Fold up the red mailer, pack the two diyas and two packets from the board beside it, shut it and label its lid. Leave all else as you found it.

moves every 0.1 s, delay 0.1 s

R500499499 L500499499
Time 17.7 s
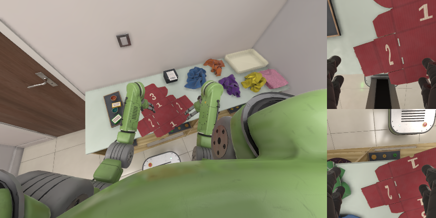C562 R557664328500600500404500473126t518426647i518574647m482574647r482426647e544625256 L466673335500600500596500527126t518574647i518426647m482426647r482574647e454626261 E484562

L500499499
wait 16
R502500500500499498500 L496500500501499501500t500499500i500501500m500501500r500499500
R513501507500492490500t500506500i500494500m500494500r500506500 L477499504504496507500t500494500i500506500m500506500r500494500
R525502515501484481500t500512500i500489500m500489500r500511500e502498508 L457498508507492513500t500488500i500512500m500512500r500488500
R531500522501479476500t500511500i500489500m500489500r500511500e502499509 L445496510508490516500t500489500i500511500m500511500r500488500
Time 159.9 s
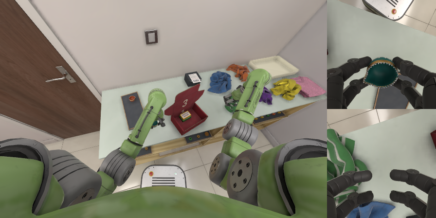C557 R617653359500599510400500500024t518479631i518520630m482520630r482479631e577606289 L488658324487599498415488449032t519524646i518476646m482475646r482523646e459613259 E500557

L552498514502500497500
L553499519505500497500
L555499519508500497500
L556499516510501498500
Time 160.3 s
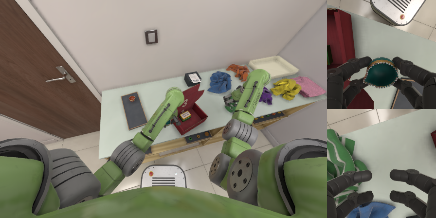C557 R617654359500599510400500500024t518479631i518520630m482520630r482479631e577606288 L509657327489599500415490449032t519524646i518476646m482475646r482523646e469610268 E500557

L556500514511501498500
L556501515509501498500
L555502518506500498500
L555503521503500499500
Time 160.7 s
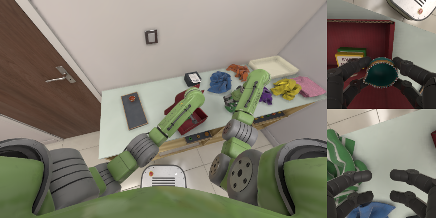C557 R617654359500599510400500500024t518479631i518520630m482520630r482479631e577606288 L532657335490599512414498449032t519524646i518476646m482475646r482523646e482609275 E500557

L555504523
L551503522
Re501498501 L532501513e527487516
L512499504
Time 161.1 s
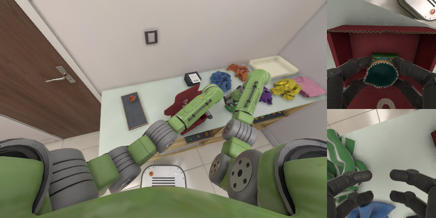C557 R617654359500599510400500500024t518479631i518520630m482520630r482479631e576606288 L554659343490599514414498448032t519524646i518476646m482475646r482523646e500599285 E500557

hold
Lt499494498i501509498m501507499r501492498
L498500499501500499500i501509498m501507499r501492498
Li501509498m501507499r501492498
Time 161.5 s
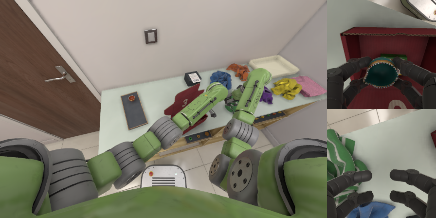C557 R617652359500599510400500500024t518479631i518520630m482520630r482479631e576605288 L557658345491599514414500449032t519525646i518476646m482475646r482524646e503598287 E500557

R501500500 Li501509497m501508498r501492498
R501499499
hold
hold
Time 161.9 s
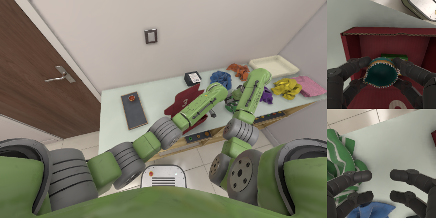C557 R617653359500599510400500500024t518479631i518520630m482520630r482479631e577605288 L557659345491598515414500449033t518525646i518476646m482475647r482523646e502599286 E500557

hold
hold
L499514498502500497500
L499529497503500495500
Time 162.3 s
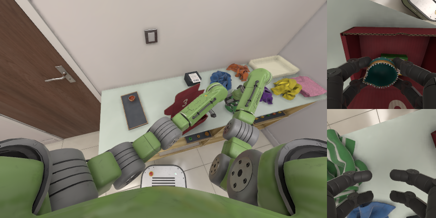C557 R617653359500599510400500500024t518479631i518520630m482520630r482479631e577605288 L557659345491598515414500449033t518525646i518476646m482475647r482523646e502599286 E500557

L498537496503500495500t500493498i501510498m501509498r501492498
L499533498
L499530498501500498500t500492498i501511497m501510497r501490497
L499525499t500491498i501513497m501511497r501489497
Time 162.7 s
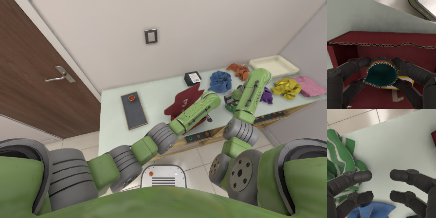C557 R617653359500599510400500500024t518479631i518520630m482520630r482479631e577605288 L558672344497598518415507449032t518525646i518476646m482475647r482523646e499607284 E500557

L499519499t500491497i501514496m501512496r501488496
L499514499t500494498i501509498m501507498r501493498
L499507499t500498499i500503499m500502499r500498499
Lt500501500i500499500m500499500r500501500
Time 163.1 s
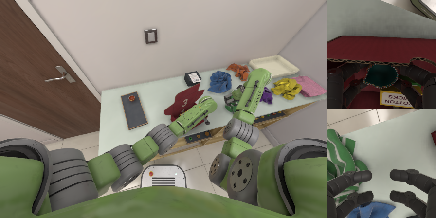C557 R617653359500599510400500500024t518479631i518520630m482520630r482479631e577605288 L558680344498598519415508449032t519524646i518476646m482475646r482523646e499609284 E500557

Lt500501500i500498500m500499500r500501500
Lt500502500i500498500m500498500r500502500
Lt500502500i500498500m500498500r500502500
Lt500506500i500494500m500494500r500507500
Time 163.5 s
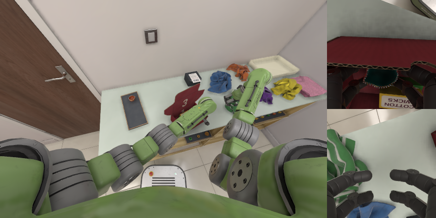C557 R617653359500599510400500500024t518479631i518520630m482520630r482479631e577605288 L558681344498598519415508449037t519527646i518474647m482473646r482525646e499610284 E500557

Lt500509500i500491500m500491500r500510500
R499499499 Lt500507500
Lm500496500
hold
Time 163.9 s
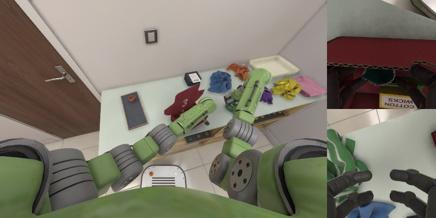C557 R617653359500599510400500500024t518479631i518520630m482520630r482479631e577605288 L558681344498598519415508449052t519535646i518466647m482466646r482534646e499610284 E500557

hold
L499482499
L499464499
L498454499
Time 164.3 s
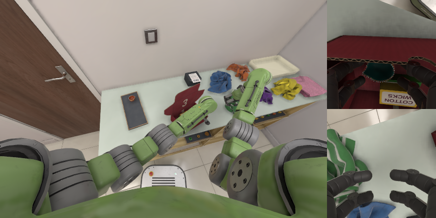C557 R617653359500599510400500500024t518479631i518520630m482520630r482479631e577605288 L558677344498598519415508449055t519536646i518465647m482465646r482536646e499609284 E500557

L494458497t500503500i500497500m500497500r500503500
L484464494t500505500i500495500m500495500r500505500
L472472491
L458481487
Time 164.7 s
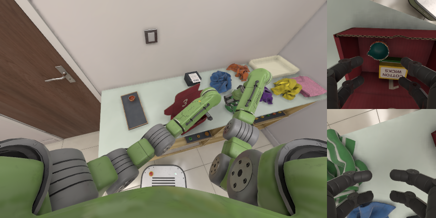C557 R617653359500599510400500500024t518479631i518520630m482520630r482479631e577605288 L554661343498598519415509449061t519539646i518462647m482461646r482539646e496606282 E500557

Re501499501 L448487484e465518481
Re501502501 L442491482498500501500
L442493481496500502500
L443497482492500504500
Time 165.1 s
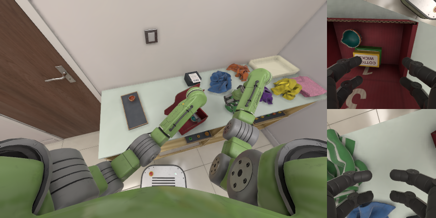C557 R617653359500600510400500500024t518479631i518520630m482520630r482479631e577605288 L533656337499598518414508449064t519540646i518460647m482460646r482540646e482613274 E500557

L444500482488499506500
L444502480486499506500
L444502478487500506500
L445502477490500505500
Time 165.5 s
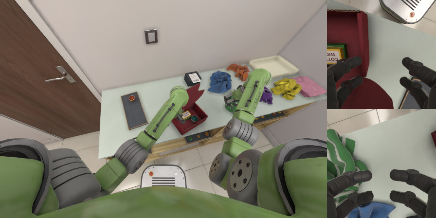C557 R617653359500600510400500500024t518479631i518520630m482520630r482479631e577605288 L511656329493600503414495448064t519540646i518460647m482460646r482540646e470612268 E500557

L447502479494499504500
L451503493
L455504510500500502500
L459505528502500501500
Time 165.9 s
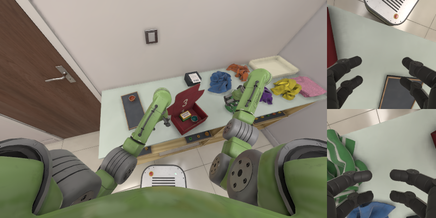C557 R618653359500599510400500500024t518479631i518520630m482520630r482479631e578605289 L490657325489599496415489449064t519540646i518460647m482460646r482540646e461611261 E500557

L463506540503500501500
L464506546503500500500e499504525
L463506546504500500500
L462506545505500500500
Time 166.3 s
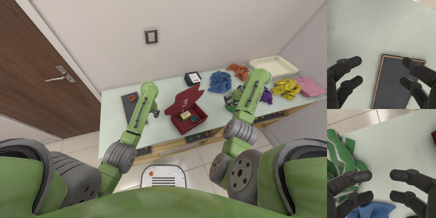C557 R617653359500599510400500500024t518479631i518520630m482520630r482479631e577605288 L475659341489599499415490448064t519540646i518460647m482460646r482540646e459614267 E500557

L463506545505501500500
L463505545505501500500
L464505546505500500500
L464506546505500499500
